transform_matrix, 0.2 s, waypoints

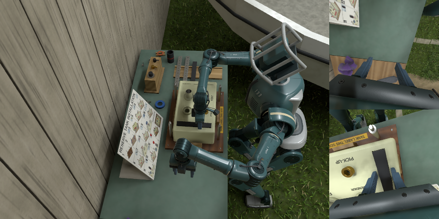R 397 95 158, 0 0 -100, 1 100 0, 38. L 450 469 292, 0 0 -100, -99 10 0, 64. Base. Camera 354 1143 1593, 14 -61 -78, -99 -12 -8
right matrix: -1.000 0.009 -0.003 0.397 0.009 1.000 0.002 0.095 0.003 0.002 -1.000 0.158; gripper: 0.038
left matrix: -0.101 -0.995 -0.001 0.450 -0.995 0.101 0.004 0.469 -0.003 0.001 -1.000 0.292; gripper: 0.064
base: 0.000 0.000 0.000

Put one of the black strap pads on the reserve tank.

right matrix: -1.000 0.009 -0.004 0.397 0.009 1.000 0.002 0.093 0.004 0.002 -1.000 0.163; gripper: 0.044
left matrix: -0.104 -0.995 0.000 0.450 -0.995 0.104 0.005 0.469 -0.005 0.001 -1.000 0.292
